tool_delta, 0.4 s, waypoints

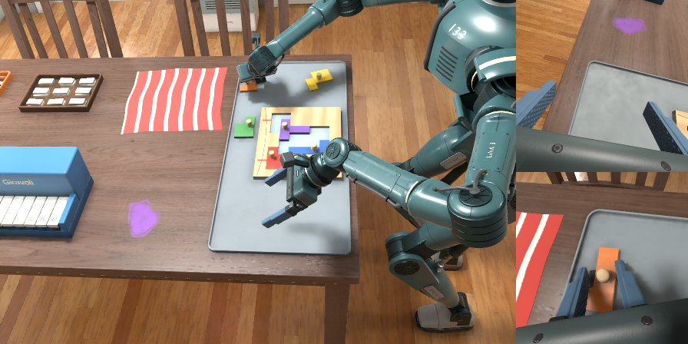R -105 1041 1360, -20 75 63, 95 -1 31, 33. L -51 924 759, -75 66 3, 6 2 100, 110. Base. Camera 1073, -6 74 67, 100 8 0

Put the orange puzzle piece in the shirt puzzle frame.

R500500502500500500467 B500500500
